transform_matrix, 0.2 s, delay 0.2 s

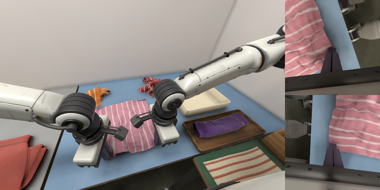R 314 -129 13, 0 0 -100, 100 -2 0, 0. L 314 70 14, 0 0 -100, -96 28 0, 2. Base. Head -15 42. Camera 150 -22 438, 72 -19 -67, -26 -97 0
right matrix: 0.015 1.000 0.002 0.314 1.000 -0.015 0.004 -0.129 0.004 0.002 -1.000 0.013; gripper: 0.000
left matrix: -0.277 -0.961 -0.004 0.314 -0.961 0.277 -0.004 0.070 0.005 0.003 -1.000 0.014; gripper: 0.002
base: 0.000 0.000 0.000
head: -0.263 0.732

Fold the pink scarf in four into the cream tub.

right matrix: 0.024 1.000 0.000 0.319 1.000 -0.024 0.003 -0.128 0.003 0.000 -1.000 0.019; gripper: 0.005
left matrix: -0.276 -0.961 -0.004 0.314 -0.961 0.276 -0.003 0.071 0.004 0.003 -1.000 0.012; gripper: 0.004
head: -0.264 0.732
